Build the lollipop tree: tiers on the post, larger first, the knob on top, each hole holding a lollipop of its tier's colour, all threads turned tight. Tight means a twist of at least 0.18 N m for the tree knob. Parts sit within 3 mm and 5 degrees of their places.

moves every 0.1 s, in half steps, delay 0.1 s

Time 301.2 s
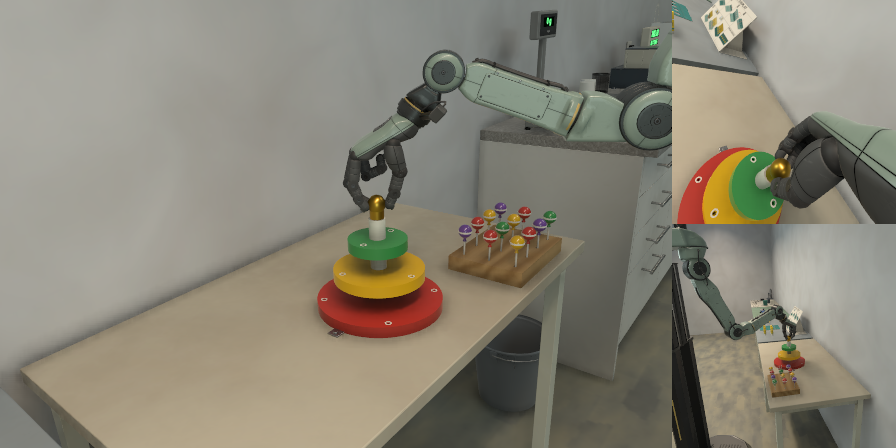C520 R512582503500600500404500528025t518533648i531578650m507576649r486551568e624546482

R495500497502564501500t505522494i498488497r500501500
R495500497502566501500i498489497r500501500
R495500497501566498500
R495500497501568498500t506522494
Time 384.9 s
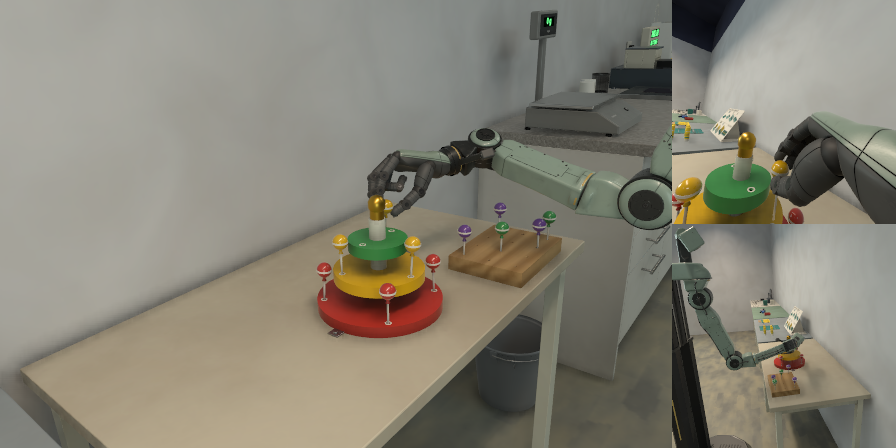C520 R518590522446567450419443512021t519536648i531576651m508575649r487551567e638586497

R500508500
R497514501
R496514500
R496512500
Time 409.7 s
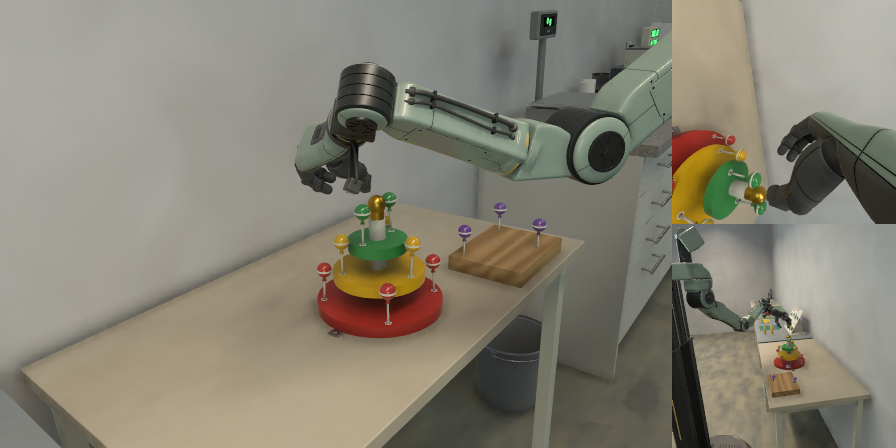C520 R496565479536567565413500549057t519519649i530594650m508595650r487548579e582547451

hold
hold
R500500500
hold
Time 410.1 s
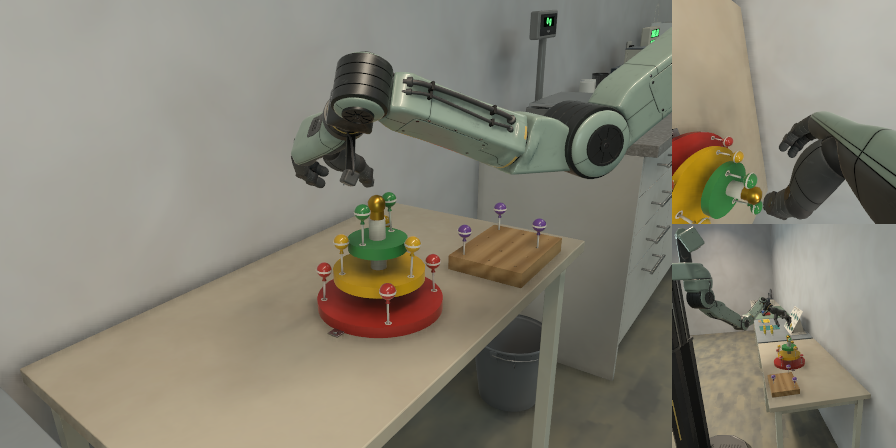C520 R496563478536567565413500549070t519512649i530600650m508601650r487548579e582546451

hold
hold
hold
hold
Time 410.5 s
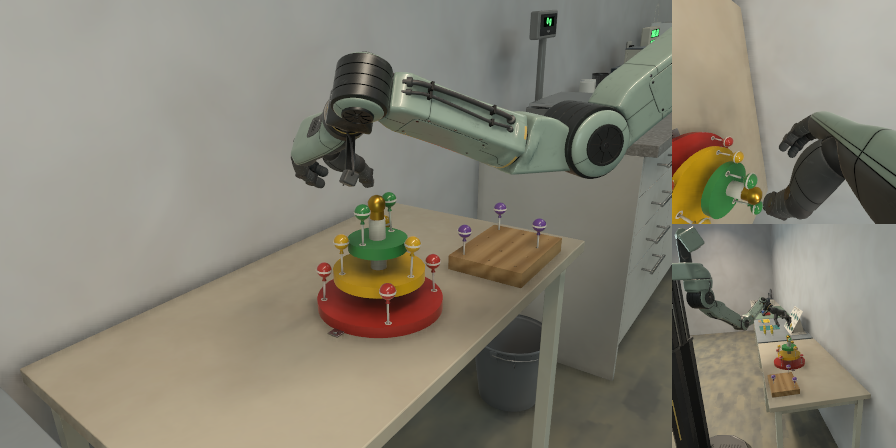C520 R496563478536567565413500549070t519512649i530600650m508601650r487548579e582546451

hold
hold
hold
hold
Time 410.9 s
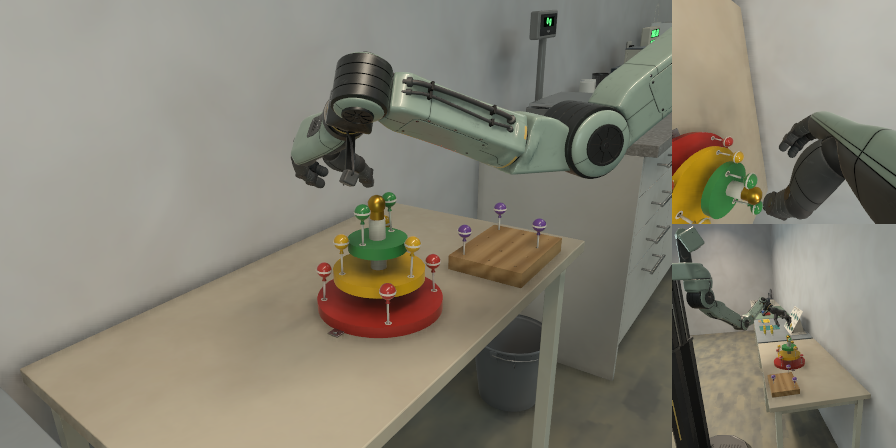C520 R496563478536567565413500549070t519512649i530600650m508601650r487548579e582546451

done
